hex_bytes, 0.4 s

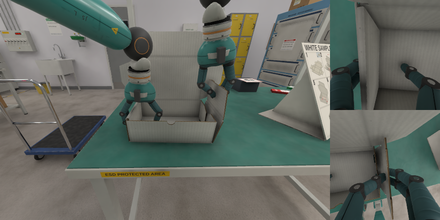R 150 112 349, 21 96 16, 98 -20 -7, 0, tips 0 -4 143, 12 10 144, -12 10 146. L -78 218 350, -6 99 9, 100 6 -4, 65, tips 0 44 146, 12 -38 147, -12 -38 147. Base. Head 0 26. Camera 239, 0 43 90, 100 0 0

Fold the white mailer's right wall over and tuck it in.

7FF633796711806808FFF80080080080080080080080080080380581080080080074D8007C3801800800800800800800800800800800800
